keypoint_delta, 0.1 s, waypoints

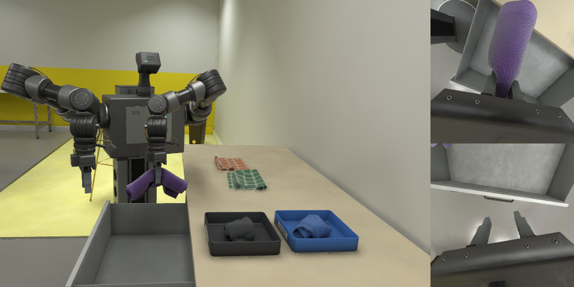R -414 419 1115, 0 100 0, 47 0 -88, 50. L -208 447 1303, 0 100 1, 39 0 -92, 22. Base. Camera 1385, 1 22 98, 100 -5 0

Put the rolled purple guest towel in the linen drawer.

R499499500502500501501501500 L471517491493499501506500495 B500500499
